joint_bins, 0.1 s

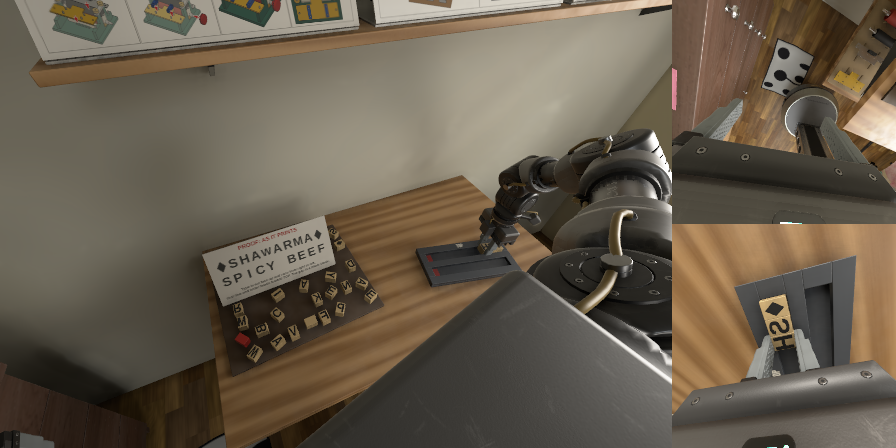R joints 62 77 -111 59 -43 17 15, 306 -749 37, 0 0 -100, -91 42 0, 29. L joints -59 141 26 128 -42 -5 163, 399 345 203, 0 0 -100, 0 -100 0, 110. Torso joints 849. Base. Head -35 47. Camera 116 -45 744, 56 -39 -73, -57 -82 0

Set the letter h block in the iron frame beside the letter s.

128 128 128 129 128 128 128 102 128 128 128 128 128 128 128 255 128 128 128 128 128 128
